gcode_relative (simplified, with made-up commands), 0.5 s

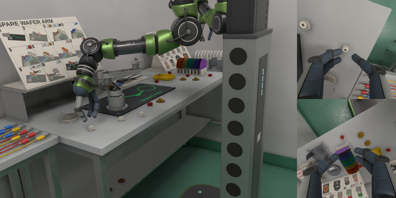R 261 -460 232, 0 0 -100, 36 93 0, 39, tips 0 -29 145, 12 28 146, -12 28 147. L 309 470 56, 0 0 -100, -17 99 0, 24, tips 0 22 146, 12 -20 147, -12 -20 146. Base. Camera -429 1112 403, 56 -77 -30, -82 -57 -6

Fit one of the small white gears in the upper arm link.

T1 G91 G1 X0.0 Y0.0 Z0.0 A0.0 B0.0 C0.0 S39.4
T2 G91 G1 X-1.8 Y-2.0 Z-28.7 A0.6 B-0.3 C0.0 S24.7
